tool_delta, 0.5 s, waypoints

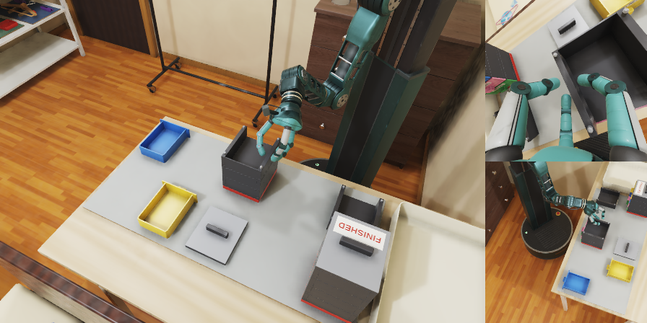R 100 731 661, -32 77 -55, -14 53 83, 32, tips 0 -20 151, 26 15 152, -19 11 151. Base. Camera 900, 1 76 66, 100 -1 0

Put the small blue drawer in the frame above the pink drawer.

R562505452492509508504t500494501i497498500m496503501 B500500500
